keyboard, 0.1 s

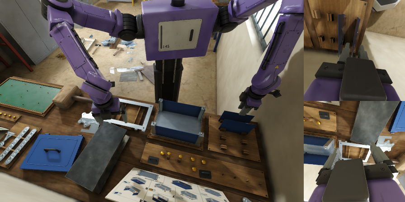R -188 523 316, 0 100 0, -100 0 -8, 94. L 437 624 419, 0 100 0, 27 0 96, 30. Base. Camera 765, -3 78 62, 100 4 0

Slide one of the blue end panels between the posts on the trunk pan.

L> f11 w1
